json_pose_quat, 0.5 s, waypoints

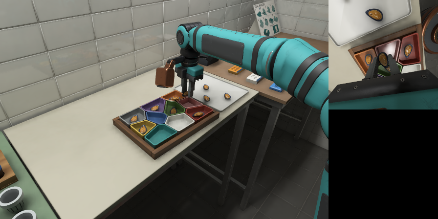R 720 -116 81, 0 -1 -100, -100 1 0, 28. Camera 146 433 539, 66 -50 -57, -60 -80 0
{"arm": {"position": [0.720, -0.116, 0.081], "rotation": [0.003, 0.703, -0.711, 0.002], "gripper": 0.028}}

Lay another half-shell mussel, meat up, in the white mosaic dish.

{"arm": {"position": [0.640, -0.014, 0.073], "rotation": [0.001, 0.553, -0.833, 0.002], "gripper": 0.025}}
